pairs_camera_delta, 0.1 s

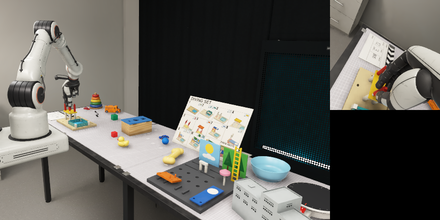R -662 -41 1855, 0 97 25, -55 -21 81, 3, tips 22 52 176, 34 75 178, 9 78 178, -14 59 83, -31 58 75. Base. Camera 587, 3 -97 -25

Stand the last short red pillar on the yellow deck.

position x=+0 y=+2 z=+1 rotation rx=+0.1 ry=+0.0 rz=+0.0 grip=-3 thumb thumb_x=+0 thumb_y=+5 thumb_z=-1 index index_x=-1 index_y=-3 index_z=+0 middle middle_x=+0 middle_y=-4 middle_z=-1 ring ring_x=+0 ring_y=+0 ring_z=+0 little little_x=+1 little_y=-1 little_z=+1 | base forward=+0 left=+0 turn_left=+0.0
